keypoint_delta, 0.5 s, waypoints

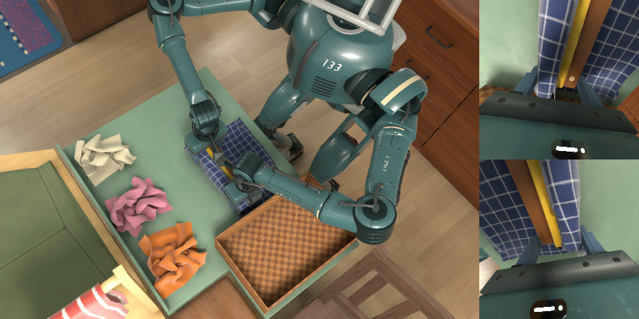R -42 1196 575, 1 100 0, -80 0 -60, 72. L 65 1197 436, 0 100 1, 79 -1 61, 72. Base. Camera 1212, 4 91 42, 100 -4 0

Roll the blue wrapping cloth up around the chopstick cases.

R500500501496500495503499501 L501499500495501497503500503 B500500500
